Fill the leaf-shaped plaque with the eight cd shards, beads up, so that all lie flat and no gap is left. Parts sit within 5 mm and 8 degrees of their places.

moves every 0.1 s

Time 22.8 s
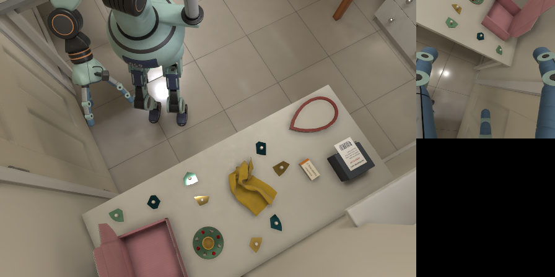C575 R422711330518575437408491463142t500418647i571541647m429541647e437613435

Rt500501500i499500500m501500500
R500497500499499502500t500512500i490494500m510494500
R499493500499497504500
R498493499500490511500t500511499i491495499m509495499
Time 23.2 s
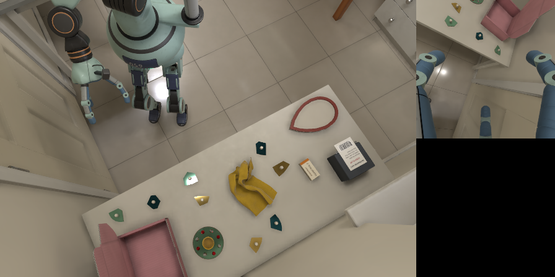C575 R422710330517575437410486459126t500429647i561535647m439535647e438613437

R496497497503481520500t500507499i491495499m509495499
R495503496505476525500t500506500i490495500m510495500
R494508496506475526500t500505500i490494500m510494500
R494512496507474525500t500506500i489494500m511494500
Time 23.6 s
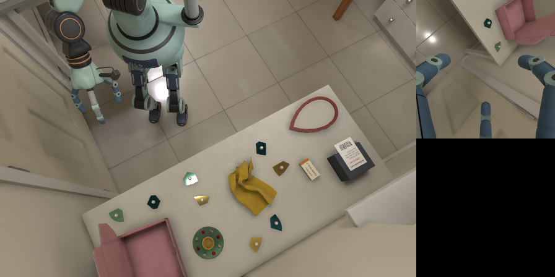C575 R420712329509585447440462429105t500437647i551530647m449529647e435613434

R494515496508474525500t500507500i490494500m510494500
R494518496509474525500t500508500i490494500m510494500
R494520495510473524500t500508500i490494500m510494500
R494522495511473523500t500508500i490494500m510494500
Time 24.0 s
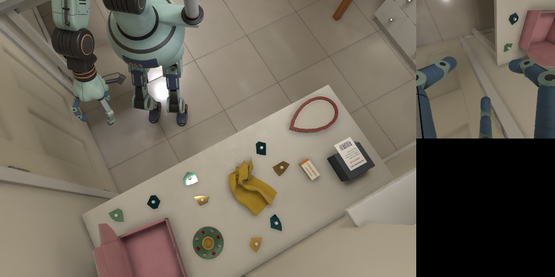C575 R417720328496592461489460409080t500446646i539523647m461523647e432613424

R494524496512473523500t500509500i490494500m510494500
R495526496513473522500t500510500i490494500m510494500
R495527496514473522500t500512500i490494500m510494500
R495527496514473521500t500512500i489494500m511494500
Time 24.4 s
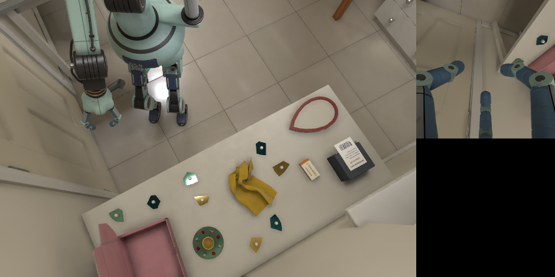C575 R414730327480594473533480408058t500456647i529517647m471517647e430615410

R495527496515473521500t500512500i489494500m511494500
R496528497515473522500t500512500i491495500m509495500
R496528497515474522500t500512500i495497500m505497500
R497527497516475522500t500512500i497498500m503498500
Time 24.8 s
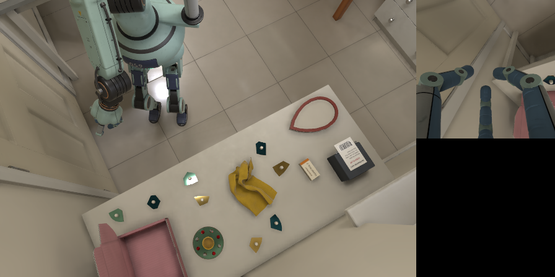C575 R411744325457589482571521433030t500473647i518511647m482511647e432620394

R497527497515475523500t500501500i496498499m504498499
R497527498514474523500t500504498i491495496m509495496
R498527499514474523500t500502499i498499499m502498499
R498525498513475523500t500508498i494497497m506496497
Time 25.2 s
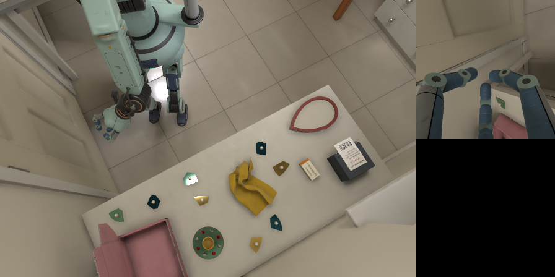C575 R409755325436574479576558471018t500478645i513508645m487507645e439629377

R498525498513475522500t500510497i492495496m508495496
R498520499510480517500t500502501i504502502m496502502
R498513500506487511500t500499501i502501501m498501501
R499506500502493505500t500496503i508505504m492505504
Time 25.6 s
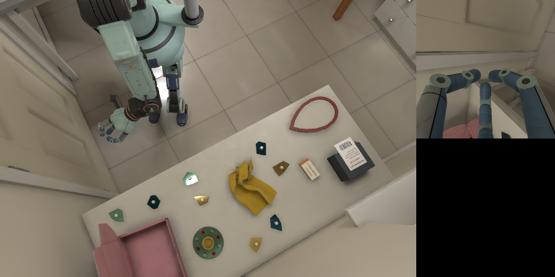C575 R408762324427562470565576499015t500482645i512507645m488507645e444639365

hold
R500500501500500500500
hold
R500500500i501500500
B501501503
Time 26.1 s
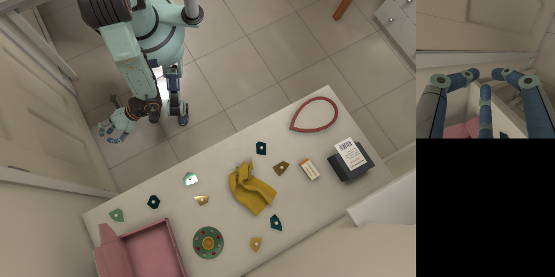C575 R408762324427562469565576499022t500481647i516510647m484509647e445640365

B504504510
B507508519
B511512529
B514516538
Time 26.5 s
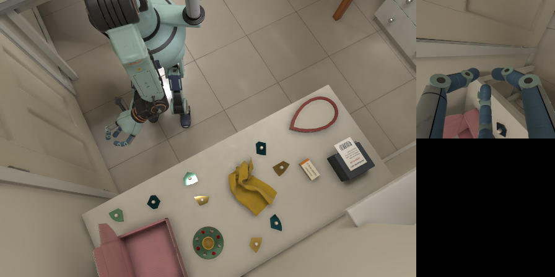C575 R416762320429562465565576503022t500481647i517509647m484509647e451640363

B517520547
B520523554
B522526561
B524529567
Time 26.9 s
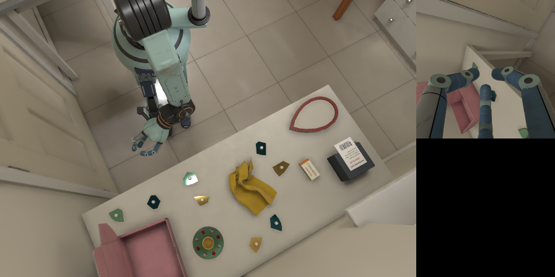C575 R443762309436562455564576513022t500481647i517509647m484509647e470640357

B526531572
B527533576
B528534579
B528535580
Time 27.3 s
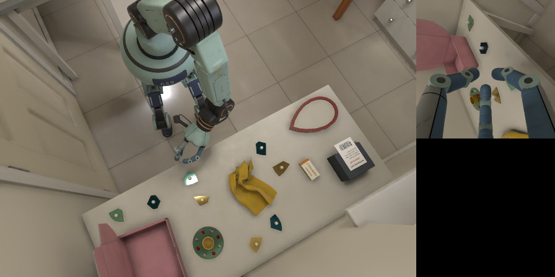C575 R482762302448562441559576527022t500481647i517509647m484509647e497640355

B528535580
B528535580
B527533578
B526531573
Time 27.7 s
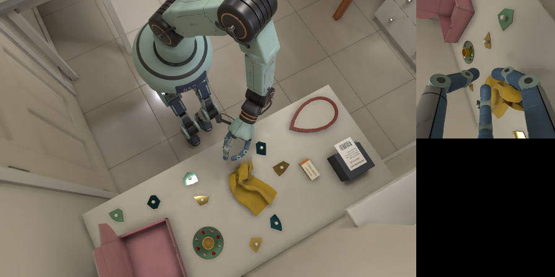C575 R524762305463562430550576541022t500481647i517509647m484509647e526640360

B524530569
B522527563
B520524556
B518521549
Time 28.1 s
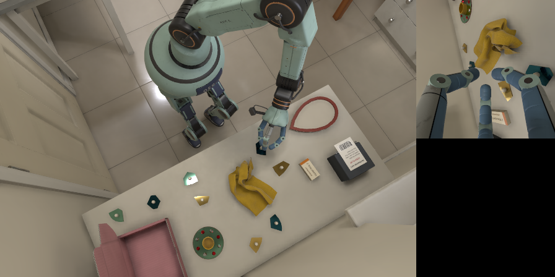C575 R557762315477561424542576550022t500481647i517509647m484509647e548640369

B516517542
B512513533
B508510523
B505506514
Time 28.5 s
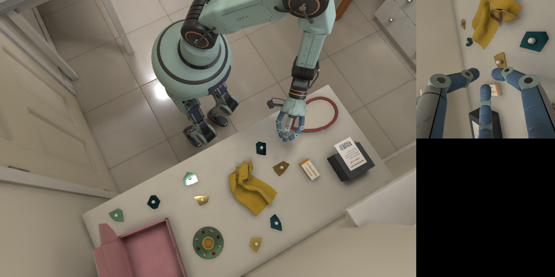C575 R574762322486562422536576554022t500481647i517509647m484509647e559640375

hold
hold
hold
hold
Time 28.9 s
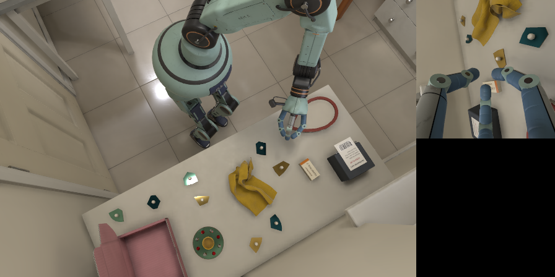C575 R575762323486562422536576554022t500481647i517509647m484509647e560640376

hold
hold
hold
R499499497498491503500
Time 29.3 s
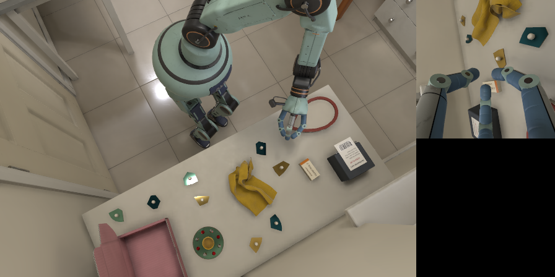C575 R575762323486562422536576554022t500481647i517509647m484509647e560640376

R497500494496482507500
R494503489496474510500
R493509486496469511500
R494521485499470509500
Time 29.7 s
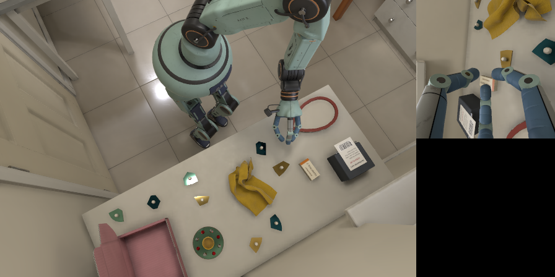C575 R573764318508557418505582557022t500481647i517509647m484509647e559641371

R495533487502474507500
R497534492503483505500
R498527497502492503500
R499517499501497502500
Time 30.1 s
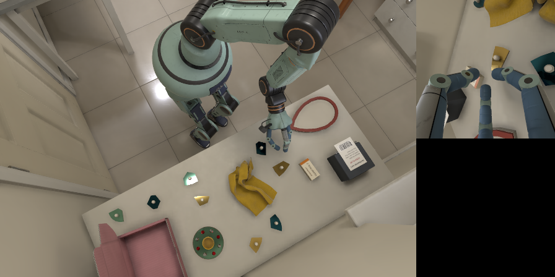C575 R572777315524561424482580558022t500481647i517509647m484509647e562652358

R500509500
R500504500
hold
hold
hold
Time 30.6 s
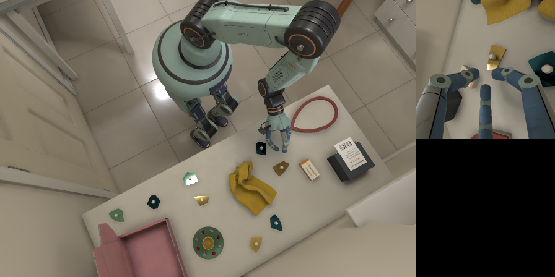C575 R572779315524561425481579558022t500481647i517509647m484509647e563654357

R501502494
R502504486
R504509472
R505515462
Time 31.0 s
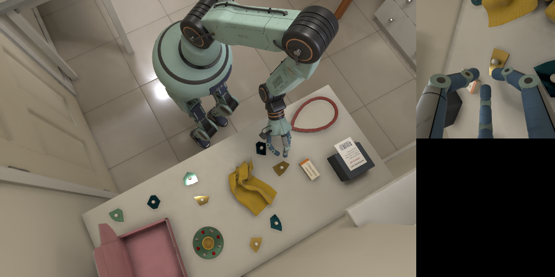C575 R573781308524561425481579558022t500481647i517509647m484509647e562656353

R504521466501499500500
R502522476
R501519488500500500500
R501515496
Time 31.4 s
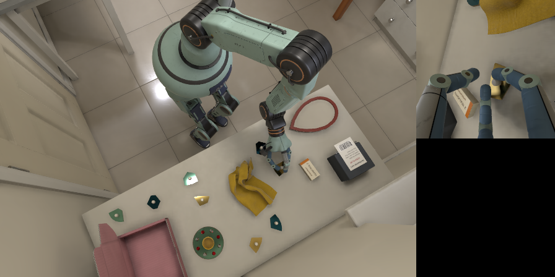C575 R575790297524562425481579559022t500481647i517509647m484509647e561664344

R501509499
R500505500
hold
hold
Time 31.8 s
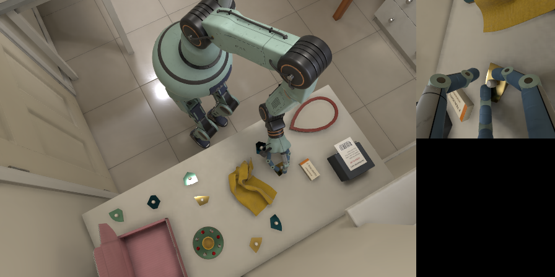C575 R575793297524562425481579559022t500481647i517509647m484509647e562667343

hold
R500500501
R500500502
hold
R500499501
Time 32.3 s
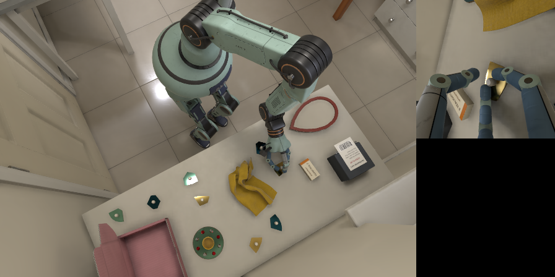C575 R575793298524562425481579559022t500481647i517509647m484509647e562667343

R500499500
hold
hold
Ri494497498m506496498
hold
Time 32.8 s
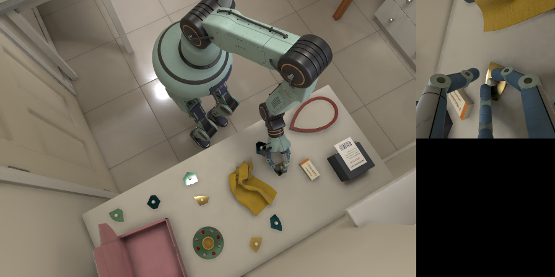C575 R575793298524562425481579559019t500481647i514508646m486508646e562667343

Ri494497498m506496498
Ri494497498m507497497
Rm508497497
Rm507498497
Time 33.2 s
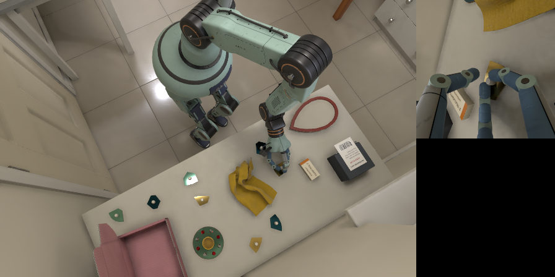C575 R575793298524562425481579559015t500481647i513506646m488505645e562667343

Rm506499497
Ri493499498
hold
hold
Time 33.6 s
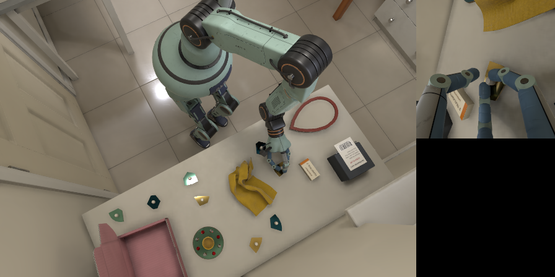C575 R575793298524562425481579559015t500481647i513506646m488505645e562667343

R500493500
R500485500
R500480500
R500480500
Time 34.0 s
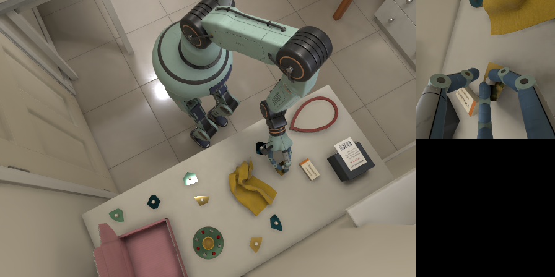C575 R575786298525562425481579559015t500481647i513506646m488505645e560662345

R500487500
R500495500
hold
hold
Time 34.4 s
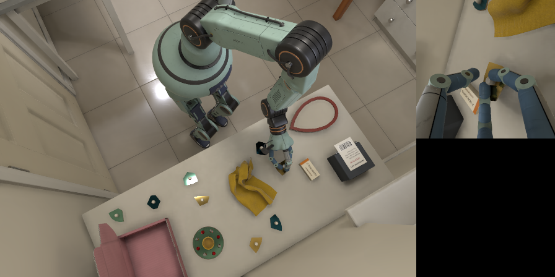C575 R575784298524562425481579559015t500481647i513506646m488505645e558658346

R501496502499501501500
R504492506498502501500
R511491516495505503500
R517491527491509506500
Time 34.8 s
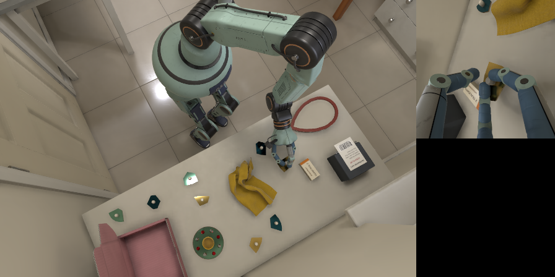C575 R578781302518558421481581555015t500481647i513506646m488505645e562657351

R523492536489512507500
R526494541489515506500
R526496543491519504500
R526496543493522502500
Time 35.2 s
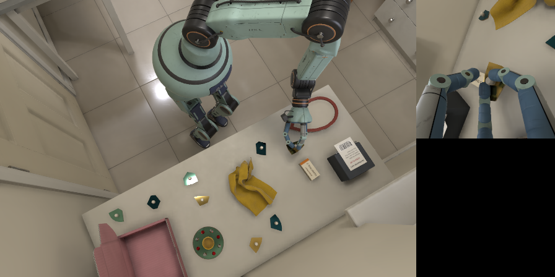C575 R588778319493546412487588547015t500481647i513506646m488505645e576662372

R527497543497527499500
R526500540501531496500
R523502535506533494500
R520503530509533492500
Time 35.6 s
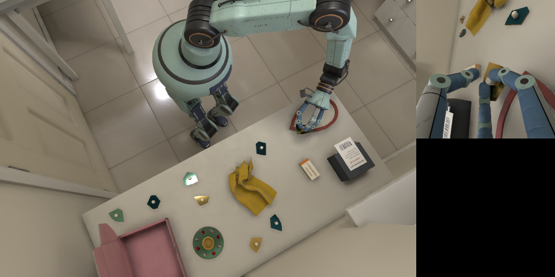C575 R597778337458550424514586549015t500481647i513506646m488505645e583668385

R516506523511529493500
R512509516511524495500
R507509508507514497500
R503506503503505499500
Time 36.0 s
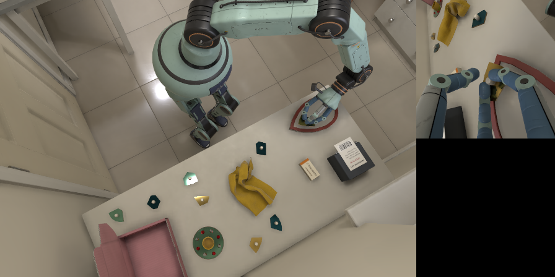C575 R602782344443561446534578552015t500481647i513506646m488505645e585673383

R500503500
R499501499
hold
hold
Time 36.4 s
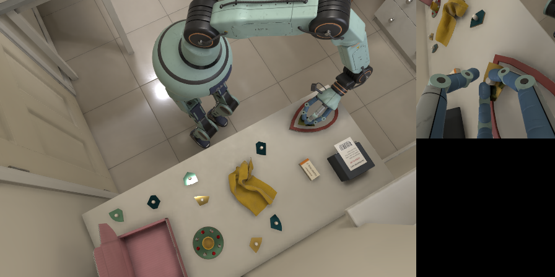C575 R601782344443562446534578552015t500481647i513506646m488505645e585674383

R498507499501500500500
R496514499
R497515500501499501500
R498513500
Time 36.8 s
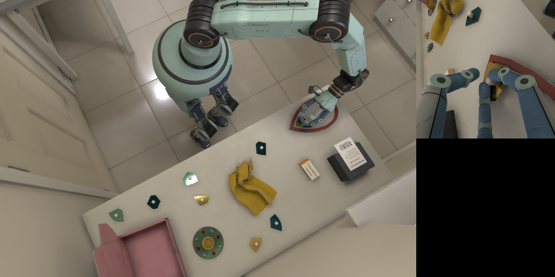C575 R600787344442562446533578554015t500481647i513506646m488505645e586677382

R499510500
R500506500
R500504500
R500504500
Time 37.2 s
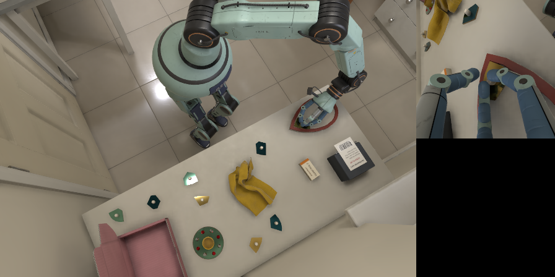C575 R600790344442562446533578554012t500481647i512504645m491502643e587679382

R499504499
R498503498
hold
R499501500500501500500
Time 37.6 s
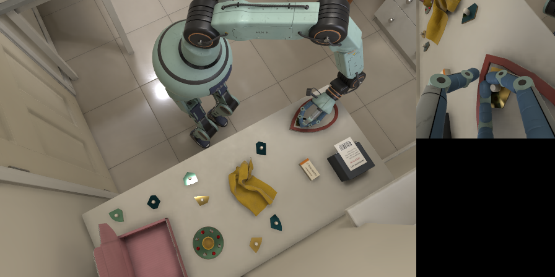C575 R599791343442562447533578554008t500481647i508505644m493504643e587680382

hold
R500500500i498500499
Ri505502502m493504504
Rm493504503
hold
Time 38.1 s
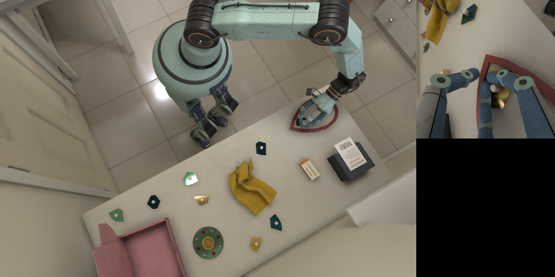C575 R599791344442562447533578554011t500481647i509506645m491505644e587680382

Ri505503501m495503502
Ri504503501m496502501
Ri504502500m496503501
Rm494504502
